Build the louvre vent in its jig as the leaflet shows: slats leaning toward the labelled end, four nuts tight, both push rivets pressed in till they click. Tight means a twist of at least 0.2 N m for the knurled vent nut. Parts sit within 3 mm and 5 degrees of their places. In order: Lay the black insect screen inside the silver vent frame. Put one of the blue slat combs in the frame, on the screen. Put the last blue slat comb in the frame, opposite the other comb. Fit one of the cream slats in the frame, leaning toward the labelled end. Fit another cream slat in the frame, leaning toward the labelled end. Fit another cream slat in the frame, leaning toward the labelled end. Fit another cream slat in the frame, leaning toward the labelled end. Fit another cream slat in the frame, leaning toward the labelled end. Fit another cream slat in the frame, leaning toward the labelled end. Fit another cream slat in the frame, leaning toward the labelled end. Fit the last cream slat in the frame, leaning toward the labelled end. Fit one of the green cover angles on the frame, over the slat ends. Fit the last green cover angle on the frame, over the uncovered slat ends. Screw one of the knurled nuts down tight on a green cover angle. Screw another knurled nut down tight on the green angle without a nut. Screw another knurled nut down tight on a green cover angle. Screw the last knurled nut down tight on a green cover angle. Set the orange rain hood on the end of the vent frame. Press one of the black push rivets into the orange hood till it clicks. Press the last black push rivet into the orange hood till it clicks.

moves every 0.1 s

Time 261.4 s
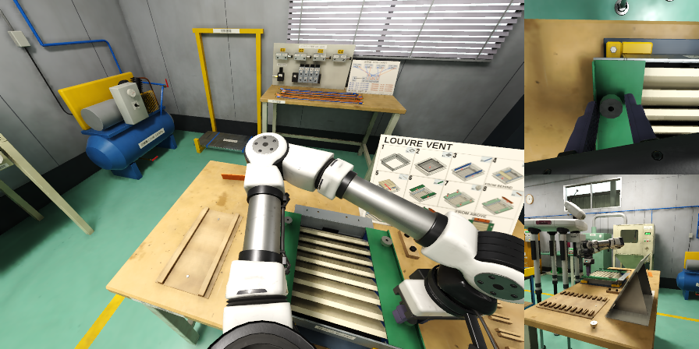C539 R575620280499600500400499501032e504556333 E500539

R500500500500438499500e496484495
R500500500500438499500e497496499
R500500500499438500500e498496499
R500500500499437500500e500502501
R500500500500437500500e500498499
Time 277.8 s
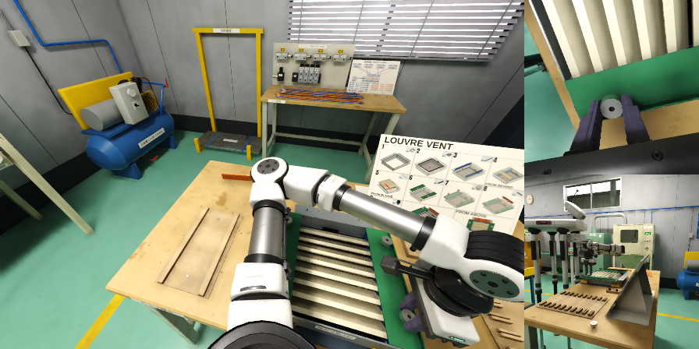C539 R575620280500600499528501596024e507575336 E500539

R500500500500443500500
R500500500500438500500
R500500500500438500500
R500500500500438500500
R500500500499438500500
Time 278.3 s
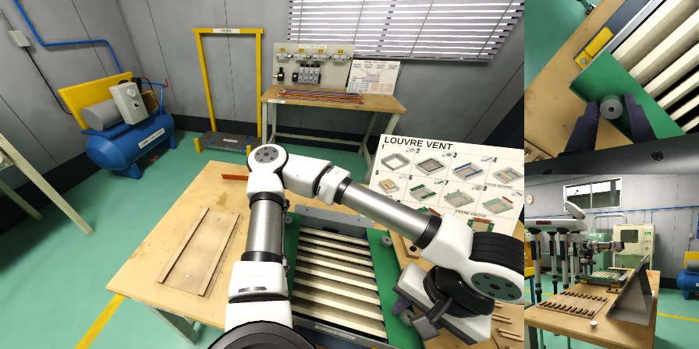C539 R575620280500600500430500571032e505565335 E500539

R500500500499438500500
R500500500500437500500
R500500500500437500500
R500500500500438500500
R500500500500438500500
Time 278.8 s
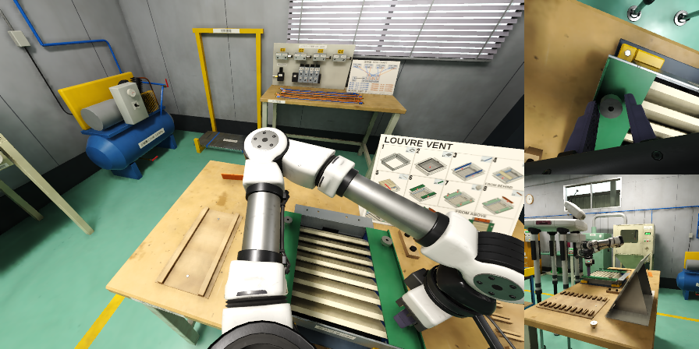C539 R575620280499600500409499458032e504554333 E500539

R500500500500438499500e498493498
R500499500500438499500e498500500
R500500500499438499500e499506502
R500500500499438500500e500501500
R500500500500438500500e500500500
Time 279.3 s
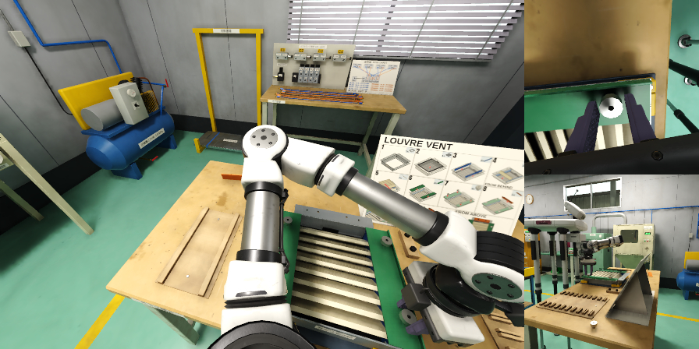C539 R575620280499600500498500400032e503553332 E500539

R500500500500438500500e500500500
R500500500500438500500e499496499
R500500500500437500500e500501501
R500500500500437500500
R500500500500438500500e500502501
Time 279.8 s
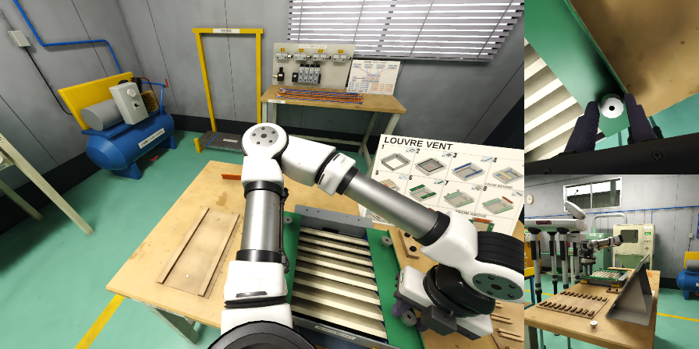C539 R575620280499600500589500454032e503551332 E500539

R500500500500438500500e500500500
R500500499500438500500e500497499
R500500500500438500500e500497499
R500500500500442500467e500495498
R500500500500462500500
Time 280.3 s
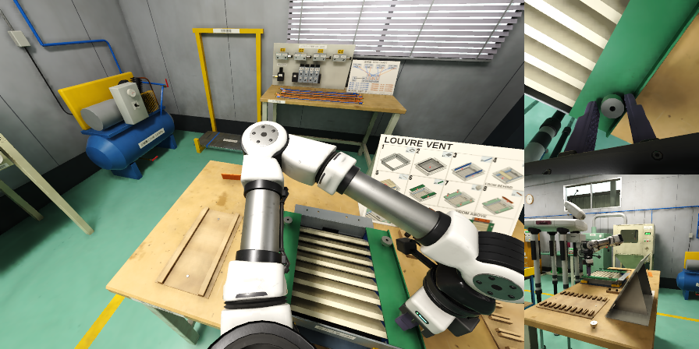C539 R575620280499600500584500555032e503550331 E500539

R500500500500484500500
hold
hold
hold
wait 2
R499500500500520500500
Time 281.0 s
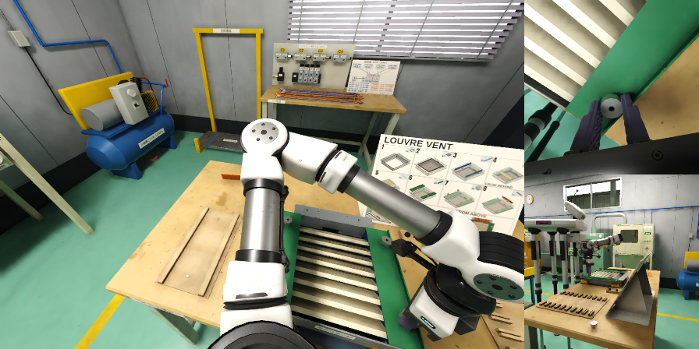C539 R576620280500600500580500560024e503549331 E500539

R499500500500541500500
R499500500500551500500e502522507
R499500500500551500500
R499500500500551500500
R499500500500552500500
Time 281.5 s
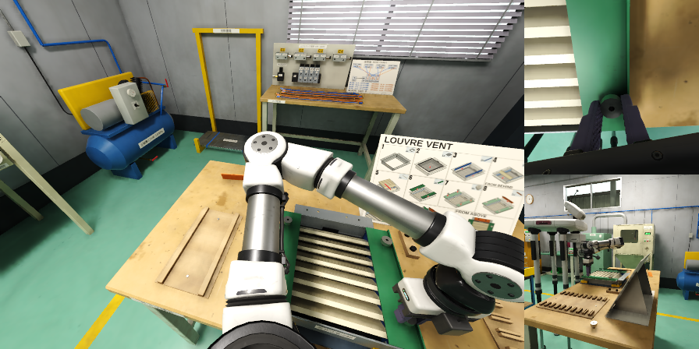C539 R575620280500600500599500484024e504558334 E500539

R499500500500552500500e504520504
R499500500501552500500
R499500500501552500500
R499500500500552500500
R499500500500552500500e503517502
